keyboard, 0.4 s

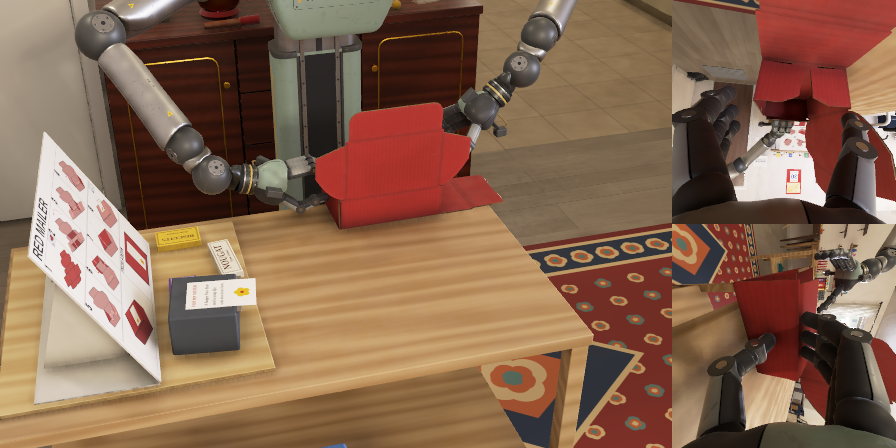R -46 878 1623, 93 28 24, 27 -96 9, 28, tips 0 -19 144, 23 27 147, 0 27 147, -23 27 147. L 203 837 1716, -72 65 -24, 32 0 -95, 122, tips 0 79 143, 23 -61 147, 0 -61 147, -23 -62 147. Base. Camera 934, -1 51 86, 100 2 0

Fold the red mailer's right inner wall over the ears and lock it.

R> x15 L> a22 r21 s14 i3 e3 l8 x34 thumb 0 -13 0 index 0 14 0 middle 0 13 0 ring 0 14 -1
